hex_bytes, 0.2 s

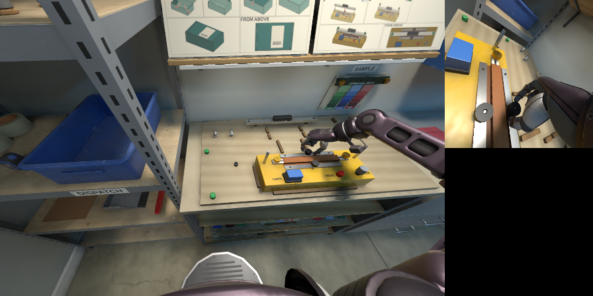R 337 443 374, 0 100 0, -81 0 58, 18, tips 9 18 104, 17 58 105, 6 38 58, -9 35 52, -18 34 47. Base. Camera 546, 0 75 66, 100 0 0

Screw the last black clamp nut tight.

800800800800800800E7C7C884A8048337BA803800800800800800800800800800800800800
